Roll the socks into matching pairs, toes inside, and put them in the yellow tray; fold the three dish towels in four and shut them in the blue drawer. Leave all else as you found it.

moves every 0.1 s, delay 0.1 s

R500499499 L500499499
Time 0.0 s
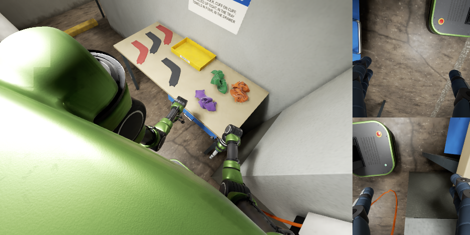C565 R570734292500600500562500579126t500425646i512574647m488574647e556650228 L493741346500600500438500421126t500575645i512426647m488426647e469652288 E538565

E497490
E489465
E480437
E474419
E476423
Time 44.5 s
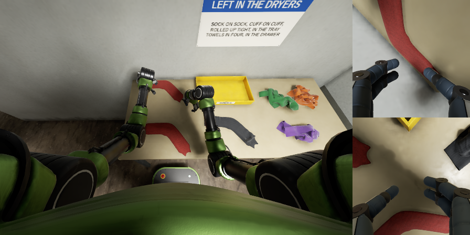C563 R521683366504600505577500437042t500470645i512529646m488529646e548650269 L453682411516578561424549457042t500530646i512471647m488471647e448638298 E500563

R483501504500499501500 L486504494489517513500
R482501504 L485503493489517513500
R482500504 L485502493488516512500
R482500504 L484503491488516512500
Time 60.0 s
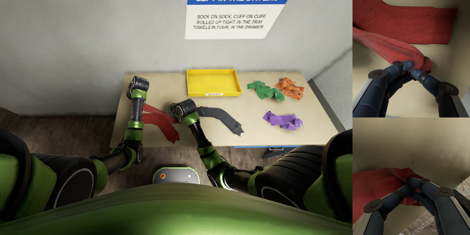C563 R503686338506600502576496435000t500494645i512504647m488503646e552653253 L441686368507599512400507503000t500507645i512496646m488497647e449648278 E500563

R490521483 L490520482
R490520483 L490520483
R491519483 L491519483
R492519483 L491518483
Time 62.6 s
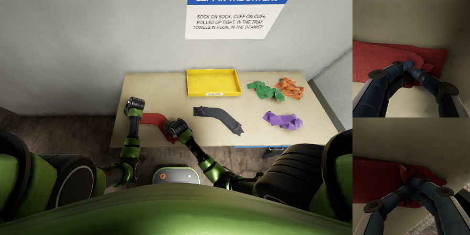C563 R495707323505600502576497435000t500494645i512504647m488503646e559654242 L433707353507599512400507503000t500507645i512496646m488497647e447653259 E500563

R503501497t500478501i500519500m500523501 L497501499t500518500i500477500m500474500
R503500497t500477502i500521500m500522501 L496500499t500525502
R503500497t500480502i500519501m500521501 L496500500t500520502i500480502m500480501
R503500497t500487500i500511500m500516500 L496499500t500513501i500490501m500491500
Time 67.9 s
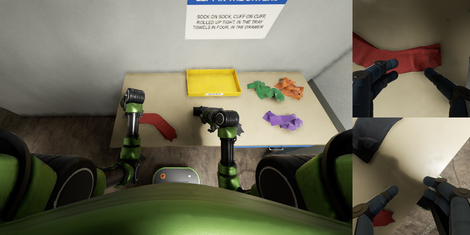C563 R552677326507600505563500423042t500470646i512529647m488529647e557653229 L437680346501600502404500527044t500531646i512470647m488470647e448653259 E500563

R551493504501503499500 L509497492498503501500
R533496503 L506498495499502501500
hold
hold
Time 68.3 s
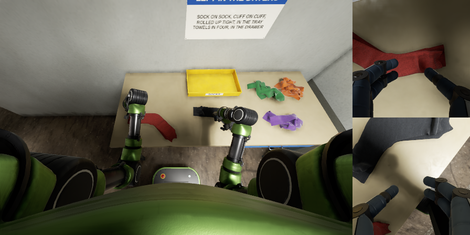C563 R569674328507600506561501421042t500470646i512529647m488529647e554653234 L440679344500600500405500530044t500531646i512470647m488470647e448653257 E500563

R502499499
hold
R500499499
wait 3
R499499500
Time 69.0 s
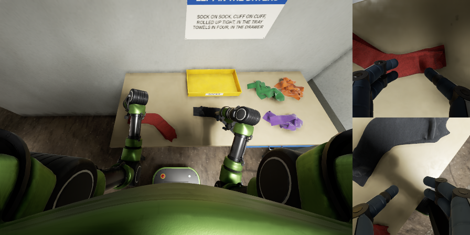C563 R571674328508599506561500421042t500470646i512529647m488529647e554653234 L440679343500600500405500531044t500531646i512470647m488470647e448653257 E500563

hold
hold
R499500499
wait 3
L510501494500502500500t500495500i500505500m500506500
L522503489500505499500
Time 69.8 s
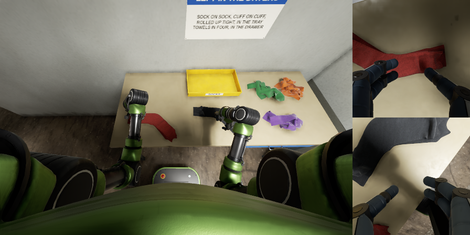C563 R570674328508599506561500421042t500470646i512529647m488529647e554653234 L440679343500600500405500531044t500531646i512470647m488470647e448653257 E500563

L538507482500509499500t500495500i500505500
L550510476500511499500t500495500i500505500m500505500
L558512473499514499500t500499500i500501500m500501500
L561514471499515499500t500493498i500505499m500506499
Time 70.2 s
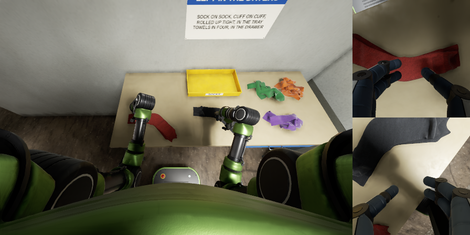C563 R570674328508599506561500421042t500470646i512529647m488529647e555653234 L452681338500600500408500539031t500525646i512476647m488477647e449653253 E500563

L560516472499516499500t500498500i500503500m500502500
L557518473499516498500t500494499i500505499m500505499
L553519475499517498500t500501501i500501500m500499500
L548519477499517498500
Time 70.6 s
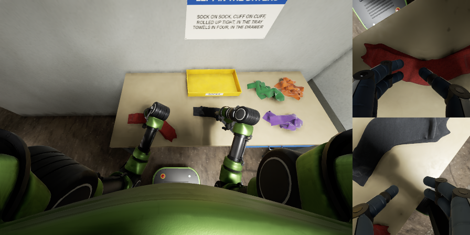C563 R570674328508599506561500421042t500470646i512529647m488529647e554653235 L470686330501600499416501554023t500520645i512480646m488481646e448654247 E500563

L543519480499517498500
L539520482499516498500t500501500
L533521485499516498500
L529522487499516498500
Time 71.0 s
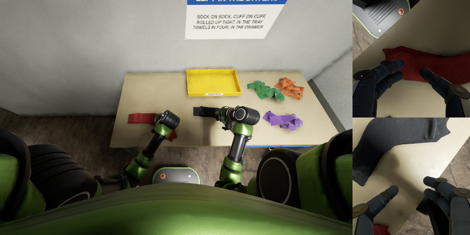C563 R570674328508599506561500421042t500470646i512529647m488529647e554653235 L484693324502600498427503568026t500522646i512480646m488479646e447654245 E500563

L524523490500512499500
L520524492
L515524494
L511523496500501499500
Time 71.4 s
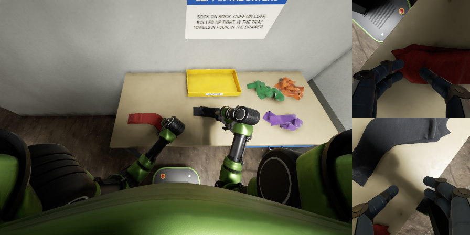C563 R570674328508599506561500421042t500470646i512529647m488529647e554653235 L491700321502600497436503577026t500522645i512480646m488479646e446654244 E500563

L506520497
L503516498
L501510498
L500507499
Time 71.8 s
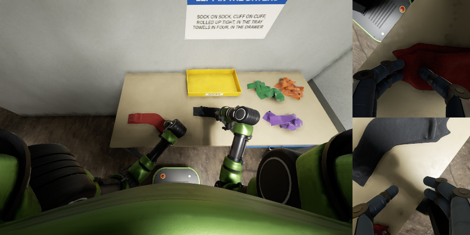C563 R570674328508599506561500421042t500470646i512529647m488529647e554653235 L493706321502600497436504577026t500522645i512480646m488479646e446654244 E500563

hold
hold
hold
L499500500t500496500i500503500m500504500
hold
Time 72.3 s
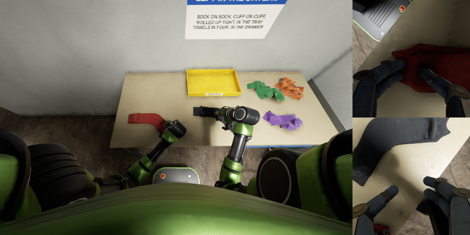C563 R570674328508599506561500421042t500470646i512529647m488529647e554653235 L494707321503600497436504577025t500522645i512480646m488479646e446654244 E500563

L498500501t500496500i500504500m500505500
L497500502t500496500i500504500m500505500
R500499499 L497500502t500496500m500505500
L497500503t500496500i500504500m500505500
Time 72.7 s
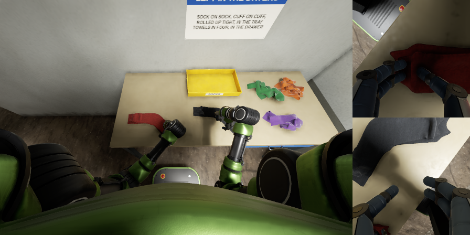C563 R570674328508599506561500421042t500470646i512529647m488529647e554653235 L493707321503600497436504577016t500517645i512484646m488484647e446654244 E500563

L497500503t500496500i500504500m500505500
L497500503t500496500m500505500
L496500502t500496500i500504500m500505500
L497500502t500496501i500504501m500505500
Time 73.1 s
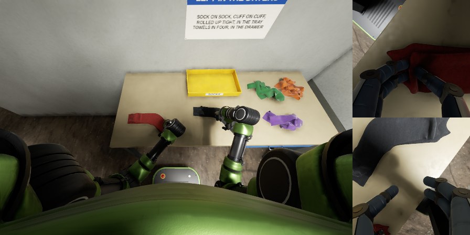C563 R570674328508599506561500421042t500470646i512529647m488529647e554653235 L492707322503600497436504577006t500512645i512488646m488490647e447654244 E500563

L497500502t500496501m500505500
Lt500496501i500505500m500505500
Lt500495500i500506500m500506500
Lt500494499i500507499m500507499
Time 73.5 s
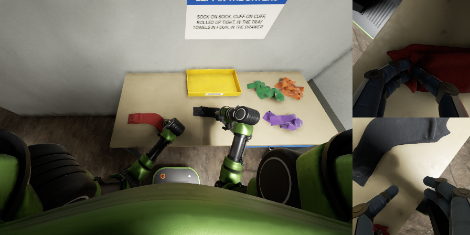C563 R570674328508599506561500421042t500470646i512529647m488529647e554653235 L491707323503600497436504577000t500508646i512491647m488493648e447654245 E500563

Lt500498499i500507499
Lt500497499i500503499m500505498
Lt500488495i500509496m500512495
Lt500480489i500515492m500518491
Lt500474485i500520489m500522488
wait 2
L500498499t500477486i500517491m500521489
L500496499t500487492i500508495m500511493
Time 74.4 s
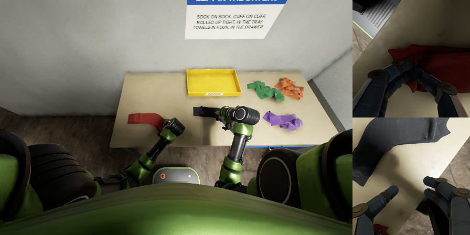C563 R570674328508599506561500421042t500470646i512529647m488529647e554653235 L491707323503600497436504577000t500507646i512495647m488494648e447654245 E500563

Lt500506498i500491499m500493498
Lt500518500i500482500m500484499
L499498499t500521501i500479501m500480500
hold
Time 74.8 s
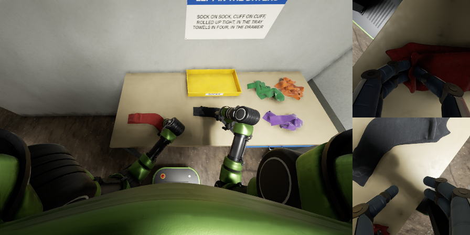C563 R570674328508599506561500421042t500470646i512529647m488529647e554653235 L491706323503600497436504577013t500516645i512486646m488486646e447654245 E500563

L499498498t500507500i500493500m500492500
L500498497t500501500i500498500
L500497496
L501497496
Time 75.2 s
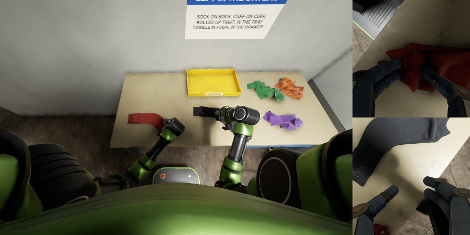C563 R570674328508599506561500421042t500470646i512529647m488529647e554653235 L491706323503600497436504577035t500527645i512475646m488475647e447654244 E500563

L500497496
L500498496
L500498496
L500498496
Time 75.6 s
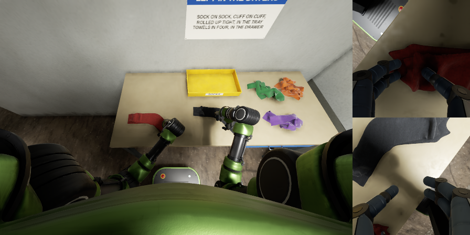C563 R570674328508599506561500421042t500470646i512529647m488529647e554653235 L492705322503600497436504577034t500526646i512475646m488475647e446654244 E500563

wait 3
L500499499
hold
hold
L500500499
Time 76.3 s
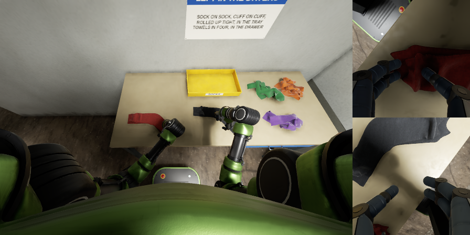C563 R570674328508599506561500421042t500470646i512529647m488529647e554653235 L492705321503600497436504577034t500526646i512475646m488475647e446654243 E500563

L500502499501500501500
L500503499502500502500
L500505499503500502500
L500506498503500502500
L500506498503500502500
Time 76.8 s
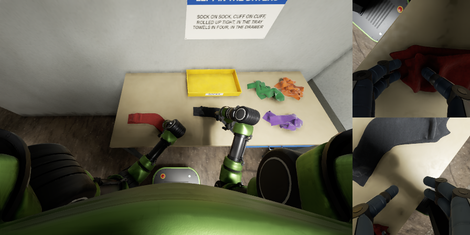C563 R570674328508599506561500421042t500470646i512529647m488529647e554653235 L492706321501600499436502577034t500526646i512475646m488475647e446654243 E500563

L500505498503500502500
L500504499502500502500
hold
hold
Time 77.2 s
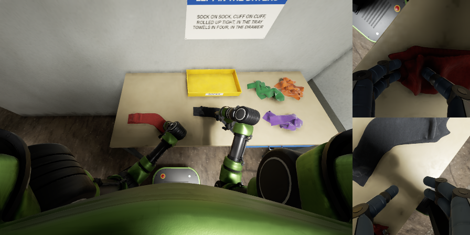C563 R570674328508599506561500421042t500470646i512529647m488529647e554653235 L492708321499600502436498577034t500526646i512475646m488475647e445654243 E500563

hold
hold
L499500499t500495500i500505500m500505500
L498500500
L497501501t500495500m500505500
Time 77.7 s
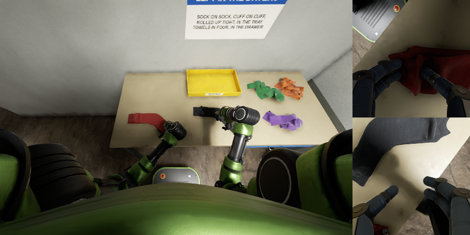C563 R570674328508599506561500421042t500470646i512529647m488529647e554653235 L492708321498600502436497577031t500524646i512477647m488476647e446654243 E500563

L497501502t500495500i500505500m500505500
L497501502t500495500i500505500m500505500
L497500503t500495500i500505500m500505500
L497500503t500495500i500505500m500505500
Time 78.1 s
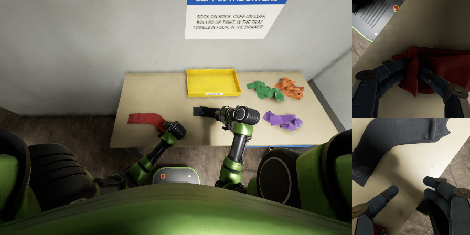C563 R570674328508599506561500421042t500470646i512529647m488529647e554653235 L491708322498600502436497577019t500519645i512482647m488482647e446654243 E500563

L497501503t500495500i500505500m500505500
L497501503t500495500i500505500m500505500
L497501502t500495500i500505500m500506500
L496501502t500496500i500505500m500506500
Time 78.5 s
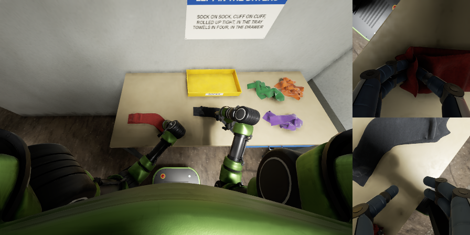C563 R570674328508599506561500421042t500470646i512529647m488529647e554653235 L490708323498600502436498577008t500513645i512487647m488487647e446654243 E500563

L496501502t500496500i500505500m500506500
L497501502t500496500i500506499m500506499
L497501502t500496500i500506499m500506499
Lt500495500i500507499m500507499
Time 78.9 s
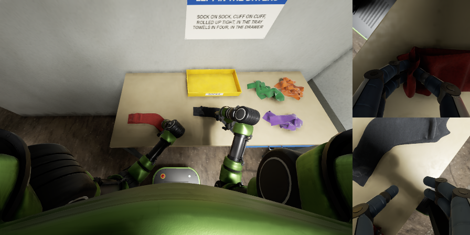C563 R570674328508599506561500421042t500470646i512529647m488529647e554653235 L489708324498600502436498577001t500509645i512491647m488492647e446654244 E500563

L498501501t500501500
Lt500498500i500503499m500503499
Lt500489495i500510495m500510495
Lt500480490i500516492m500516492
Lt500475486i500521489m500520489
Li500520490
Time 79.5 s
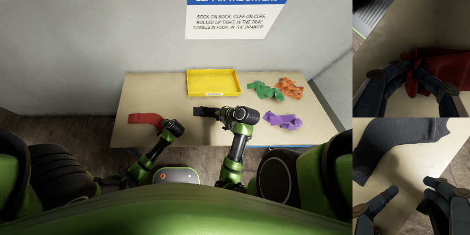C563 R570674328508599506561500421042t500470646i512529647m488529647e554653235 L489708325498600502436498577000t500508645i512493647m488494647e446654244 E500563

Lt500477487
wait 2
L499499499498500498500
L499497500496500496500
L499495500493500493500
L499493501490500491500
L498491501488500490500
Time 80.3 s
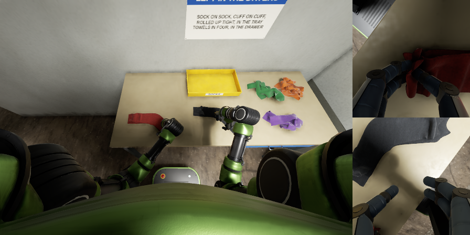C563 R570674328508599506561500421042t500470646i512529647m488529647e554653235 L489707325501600498436502577000t500507645i512493647m488495647e446654244 E500563

L498490502486500488500
L497491502485500488500
L497491502485500487500
L496492503485500487500
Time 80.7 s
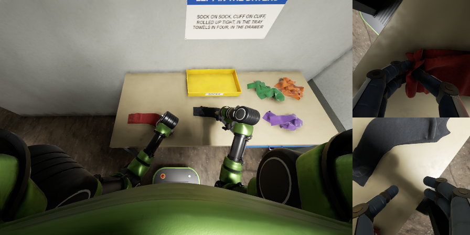C563 R570674328508599506561500421042t500470646i512529647m488529647e554653235 L489705325513598484437520575000t500507645i512494647m488495647e448654247 E500563

L496492504485500487500
L495493505485500487500
L494494506485500487500
L494496506485500487500
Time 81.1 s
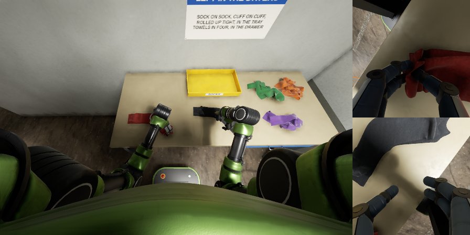C563 R570674328508599506561500421042t500470646i512529647m488529647e554653235 L488702326526591469442541570000t500507645i512494647m488495647e450654252 E500563

L494497507485500487500
L494499507485500487500
L493500507485500488500
L493500507485500488500
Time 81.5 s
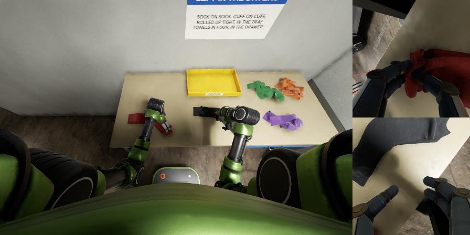C563 R570674328508599506561500421042t500470646i512529647m488529647e554653235 L486701328538581455448559562000t500507645i512493647m488495647e451653259 E500563

L493500506486500489500
L494500505489500490500
L495500504491500492500
hold
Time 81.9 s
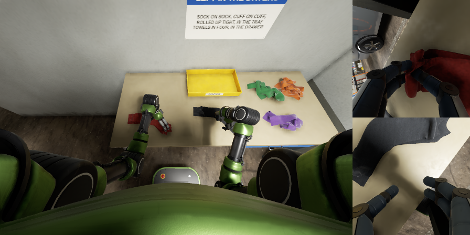C563 R570674328508599506561500421042t500470646i512529647m488529647e554653234 L485701330547567443457574551000t500507645i512493647m488495647e451651267 E500563

hold
hold
hold
hold
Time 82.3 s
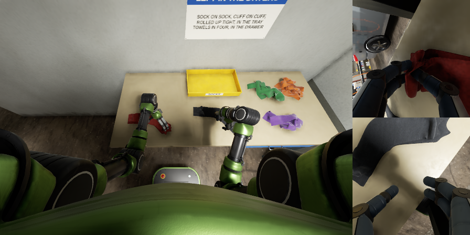C563 R570674328508599506561500421042t500470646i512529647m488529647e554653234 L484701330550562440460578548000t500507645i512493647m488495647e451650270 E500563

hold
hold
L500500500
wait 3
L499500499
hold
R498500500t500492500i500509500m500508500
R496501502t500484500i500517500m500517500 L499500500
R493502504499501501500t500477500i500524500m500524500 L499500501
R490504507499502502500t500474500i500527500m500527500 L498500502
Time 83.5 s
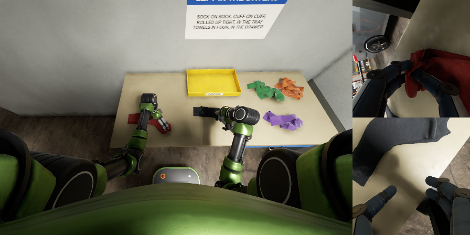C563 R570674328508599506561500421055t500463646i512535647m488535647e554653234 L484701330550563440460578548000t500507645i512493647m488495647e451650270 E500563

R487505509499503502500t500472500i500526500m500528500 L497501502
R485506510499503502500t500477500i500518500m500522500 L497501503499500499500
R484507511499503502500t500486499i500512499 L496501503
R484507511499503502500i500508499m500506499 L496501503
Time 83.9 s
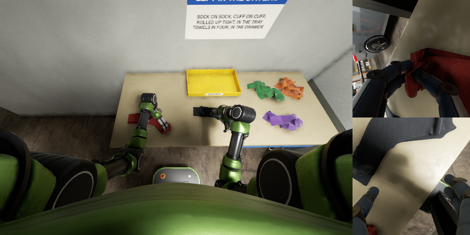C563 R567676331506600505559500419120t500431646i512566648m488568647e555654236 L483702331550562440460578548000t500507645i512493647m488494647e450650271 E500563

R484508512499503502500 L496501502
R483508512499503503500 L497501502
R483508512499503503500 L497501502
R483508512499503502500 L497501503
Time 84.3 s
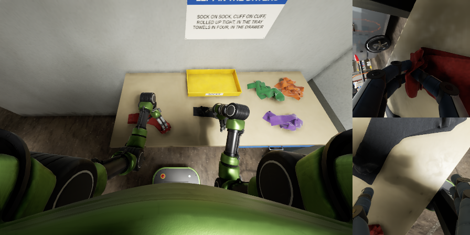C563 R562678335504600503556500417126t500425645i512574647m488574647e556654239 L482702332551561440461579547000t500507645i512493647m488494647e450650272 E500563

R484508511499503502500 L497501503
R484509511499503502500 L497501503
R484509511499503502500 L497501502
R484509511499503502500 L498502502
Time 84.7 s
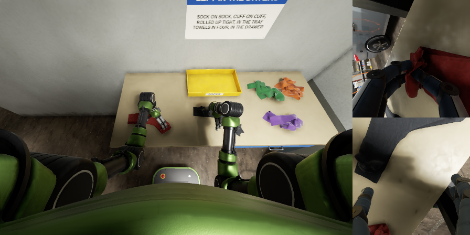C563 R557681338502600502553500415126t500425645i512574647m488574647e557654241 L481703333551561440461579547000t500507645i512493647m488494647e450649273 E500563

R484509511499502502500 L498502502
R484509511 L498502502
R485510511 L497501502
R485510511 L497501502
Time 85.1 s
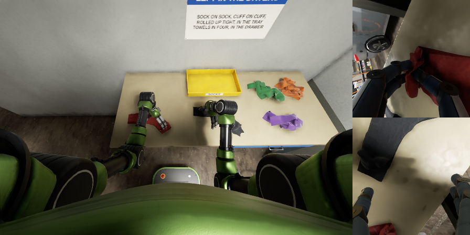C563 R552684342500600500551500414126t500425645i512574647m488574647e557654244 L481703334551561439461579547000t500507645i512493647m488494647e450649274 E500563

R485511511 L497501502
R484510511 L498501501
R484511511 L498501501
R485511510 L498502501
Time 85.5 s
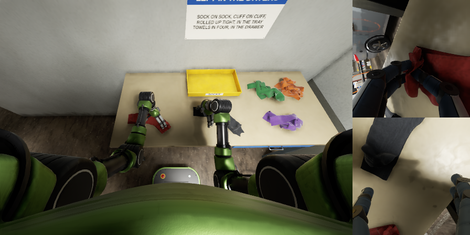C563 R547688346500600500551500414126t500425645i512574647m488574647e557654247 L480704335551561440461579547000t500507645i512493647m488494647e450649275 E500563

R485512510 L498502502
R485512510
R485512511 L498501502
R485512510 L498501501
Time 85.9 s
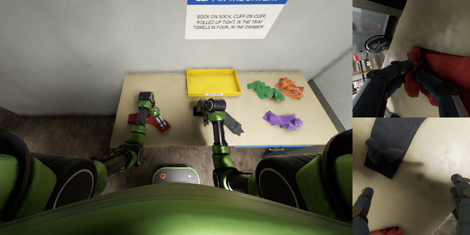C563 R542691349500600500551500414126t500425645i512574647m488574647e557654250 L479704336551561439461579547000t500507645i512493647m488494647e450648275 E500563

R486512510 L498502501501500501500
R486512509
R488510508 L499501500
R490508506 L499501500
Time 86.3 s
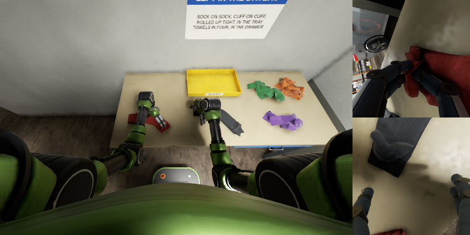C563 R538695353500600500551500414126t500425645i512574647m488574647e556653253 L479705336550562440460578547000t500507645i512493647m488494647e450648276 E500563

R493506504
hold
R498501501
R499500500
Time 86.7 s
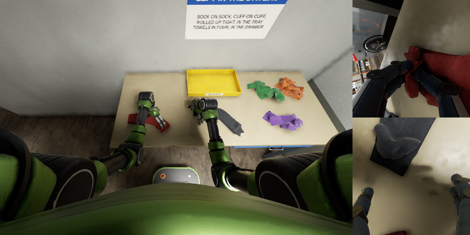C563 R535698354500600500551500414126t500425645i512574647m488574647e556653254 L479705337550562440460578548000t500507645i512493647m488494647e450648276 E500563

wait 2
Lt500478488i500519490
Lt500486492i500512493m500512493
Lt500501499i500498498m500498498
Lt500512501i500489500m500488500
Lt500514502i500488500m500487500
